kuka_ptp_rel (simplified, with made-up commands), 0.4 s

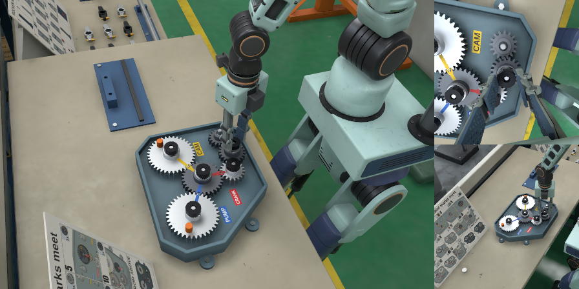R joints -12 9 -20 145 6 26 -127, 299 -32 101, 0 0 -100, -91 -41 1, 34. Torso joints 405. Base. Camera 605 551 828, -27 -60 -75, -94 34 7

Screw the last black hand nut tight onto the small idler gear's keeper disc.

GRIP(18.2)
